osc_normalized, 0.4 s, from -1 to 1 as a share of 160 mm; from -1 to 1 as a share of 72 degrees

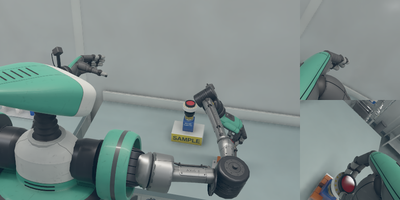R 454 -496 143, 1 0 -100, 10 -99 0, 35, tips 15 22 124, 24 72 126, 7 73 125, -10 43 56, -22 42 51. L 483 -14 374, 38 -90 -20, -92 -38 -1, 96, tips 15 12 123, 21 -106 124, 4 -106 125, -13 -107 122, -28 -104 102. Base. Camera -754 -450 1126, 81 17 -57, 22 -98 1

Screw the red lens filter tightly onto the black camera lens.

[0.003, -0.007, 0.012, -0.002, 0.001, 0.382, 0.17, -0.012, -0.061, 0.008, 0.004, 0.027, -0.003, 0.000, 0.037, 0.006, 0.000, 0.000, 0.000, 0.000, 0.000, 0.000, 0.000, 0.000, 0.000, 0.000, 0.000, 0.000, -1.00, 0.000, 0.000, 0.000, 0.000, 0.000, 0.000, 0.000, 0.000, 0.000, 0.000, 0.000, 0.000, 0.000, 0.000, 0.000, 0.000, 0.000, 0.000]
